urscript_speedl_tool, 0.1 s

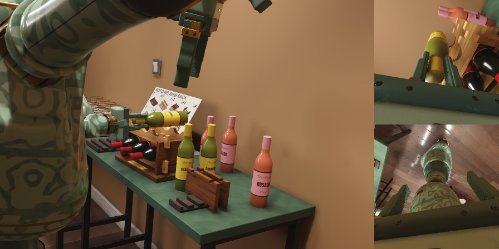R 6 44 620, -13 99 9, -16 6 -98, 110. L -133 277 1349, 77 -3 64, 2 100 2, 29. Base. Camera 495, 2 20 98, 100 -9 0

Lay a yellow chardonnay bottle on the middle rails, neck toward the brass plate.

speedl(in_tool([0.000, 0.000, 0.000, 0.00, 0.00, 0.00]), a=5) # right
rq_move(0) # right
speedl(in_tool([0.003, 0.019, 0.000, 0.01, 0.04, 0.00]), a=5) # left
rq_move(255) # left
set_base([0.000, 0.000, 0.00])
